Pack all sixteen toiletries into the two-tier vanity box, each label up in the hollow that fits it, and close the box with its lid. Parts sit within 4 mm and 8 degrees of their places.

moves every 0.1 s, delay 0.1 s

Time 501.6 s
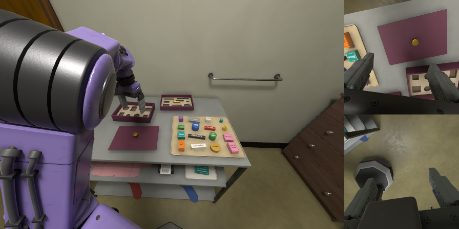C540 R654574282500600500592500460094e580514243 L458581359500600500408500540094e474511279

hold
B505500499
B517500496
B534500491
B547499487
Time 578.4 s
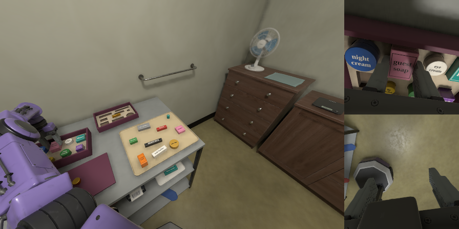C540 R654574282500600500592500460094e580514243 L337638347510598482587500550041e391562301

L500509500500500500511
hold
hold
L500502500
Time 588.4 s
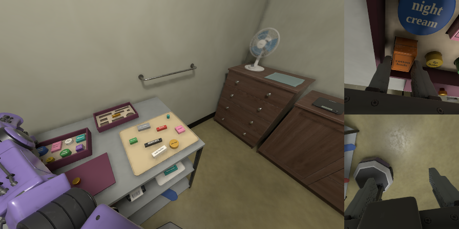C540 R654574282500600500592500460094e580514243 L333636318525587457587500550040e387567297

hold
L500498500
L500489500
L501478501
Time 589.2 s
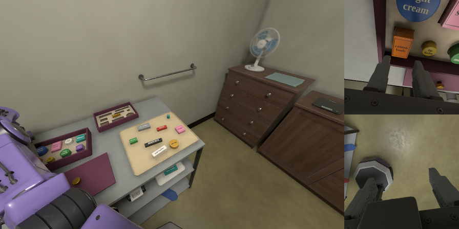C540 R654574282500600500592500460094e580514243 L334626321523588459587500550040e389560297

L535487553512498507500e525460511
L538496558513498507500e526467513
L539501560514498508500
L540504560514499508500
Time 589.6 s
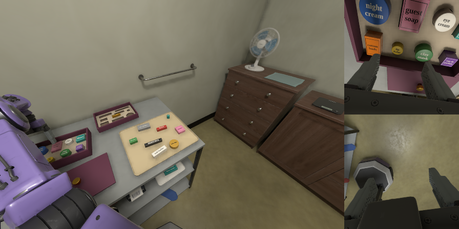C540 R654574282500600500592500460094e580514243 L345621337517594471586500551074e396547300

L540504561514499508500
L540504561514499508500
L539504562514498508500
L539503561514498508500
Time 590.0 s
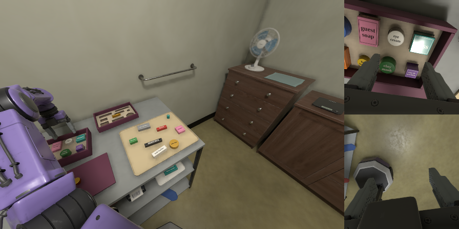C540 R654574282500600500592500460094e580514243 L358622357508599486585501552074e404540304

L539503561514498508500
L539503561514499508500e528497519
L539503561514499508500e530501521
L539503561514499508500
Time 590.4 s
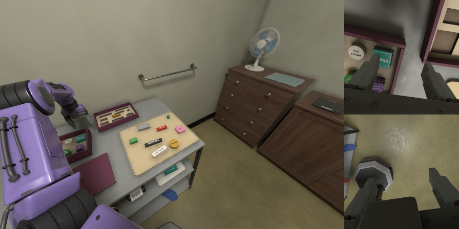C540 R654574282500600500592500460094e580514243 L370624376499600501584501554074e412538309

L539503561514498508500
L539503561514498508500
L539504561513498508500
L538505560513499508500
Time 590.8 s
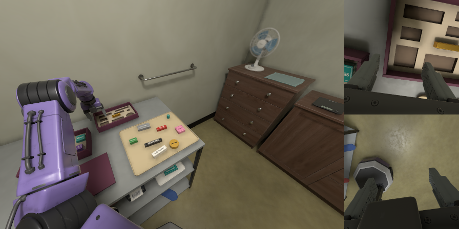C540 R654574282500600500592500460094e580514243 L383624396490598515583500555074e422540316

L535509556513499508500
L531513549512499507500
L522516536509499506500
L514516523
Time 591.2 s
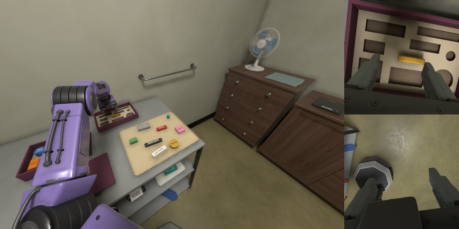C540 R654574282500600500592500460094e580514243 L394627413481594528583500556074e431546323

L506512512503500502500
hold
hold
hold
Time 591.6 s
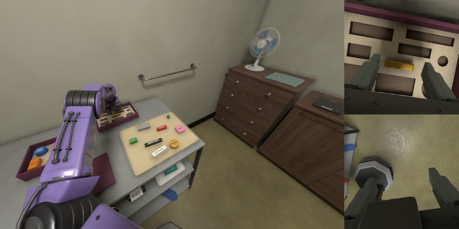C540 R654574282500600500592500460094e580514243 L397631418479593531582500557074e434552326

hold
L499508498
L499516497
L499522497
L499522498e503511505
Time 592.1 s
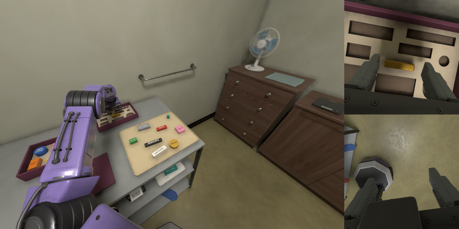C540 R654574282500600500592500460094e580514243 L397634417479593531582500557074e434553327

L500516500
L500511500
hold
hold
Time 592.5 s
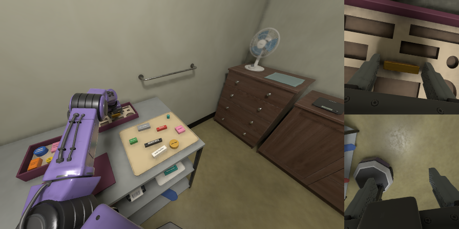C540 R654574282500600500592500460094e580514243 L397639417479593531582500557074e435555327

hold
L500500500500500500477
hold
hold
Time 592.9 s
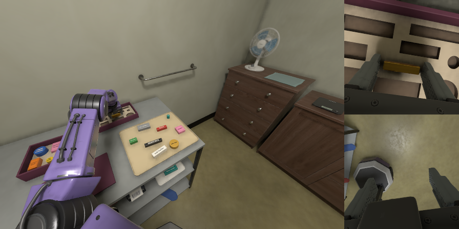C540 R654574282500600500592500460094e580514243 L397640417479593531582500557059e435556328

hold
L500498500
L500489500
L500476500
L500459500500499500500
L501449497500496500500
